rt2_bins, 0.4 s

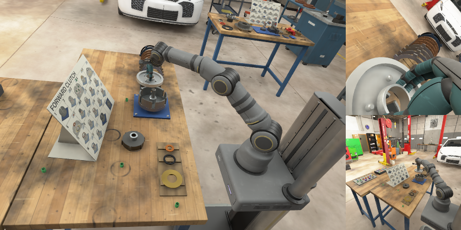R 494 -446 1060, 0 0 -100, 10 -100 0, 40, tips 13 12 105, 20 64 106, 6 65 105. Base. Camera 586 563 1660, -19 -75 -63, -98 11 17

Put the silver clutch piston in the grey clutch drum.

0 128 128 128 128 128 128 174 128 128 128 128 128 128 128 128 128 130 101 128
